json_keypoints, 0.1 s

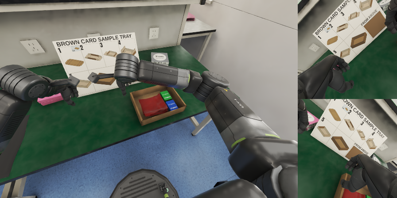R 538 -32 132, 0 0 -100, 100 5 0, 36, tips 15 21 124, 21 72 125, 4 73 126, -13 73 122, -28 74 109. L 538 187 132, 0 1 -100, -100 6 0, 36, tips 15 -21 124, 21 -72 126, 4 -72 126, -13 -73 122, -28 -75 109. Base. Head -17 43. Camera 149 -26 535, 58 -22 -78, -29 -96 5
{"right": {"points": [537.9, -32.0, 252.0, 510.0, -33.0, 132.0, 566.2, -30.1, 132.1], "thumb": [15.0, 21.2, 124.3], "index": [21.2, 72.3, 125.4], "middle": [4.1, 72.6, 125.6], "ring": [-12.6, 73.1, 121.9], "little": [-28.0, 74.3, 109.3]}, "left": {"points": [538.2, 186.4, 251.8, 510.1, 189.1, 131.9, 565.5, 185.9, 131.7], "thumb": [14.7, -21.3, 124.5], "index": [20.7, -71.7, 125.9], "middle": [3.9, -71.9, 125.8], "ring": [-12.8, -72.8, 121.9], "little": [-27.6, -75.0, 108.9]}, "base": [0.0, 0.0, 0.000], "head": [-0.301, 0.750]}

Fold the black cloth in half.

{"right": {"points": [537.5, -30.7, 252.3, 509.6, -31.8, 132.2, 566.0, -29.0, 132.4], "thumb": [15.3, 21.6, 124.3], "index": [21.2, 71.9, 125.4], "middle": [4.1, 72.7, 125.5], "ring": [-12.6, 72.7, 121.9], "little": [-28.0, 74.1, 109.3]}, "left": {"points": [537.8, 187.9, 251.7, 509.6, 190.2, 131.8, 565.3, 187.0, 131.6], "thumb": [14.8, -21.0, 124.5], "index": [20.7, -71.3, 125.8], "middle": [3.9, -72.0, 125.7], "ring": [-12.8, -72.4, 121.9], "little": [-27.6, -74.7, 108.9]}, "base": [-6.5, 54.8, 0.007], "head": [-0.303, 0.750]}
